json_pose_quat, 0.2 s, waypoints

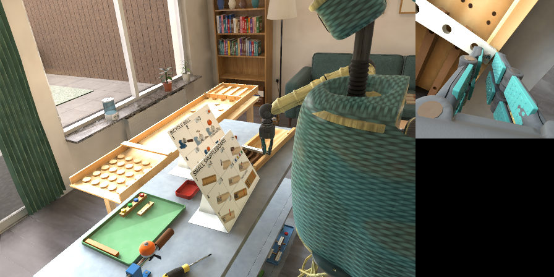R 561 -577 65, -1 1 -100, -97 -26 0, 17. Base. Camera -88 845 928, 53 -72 -44, -82 -56 -8
{"arm": {"position": [0.561, -0.577, 0.065], "rotation": [0.003, -0.794, 0.607, 0.007], "gripper": 0.017}, "base": [0.000, 0.000, 0.000]}

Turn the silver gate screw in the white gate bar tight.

{"arm": {"position": [0.555, -0.579, 0.065], "rotation": [0.001, -0.906, 0.423, 0.007]}}
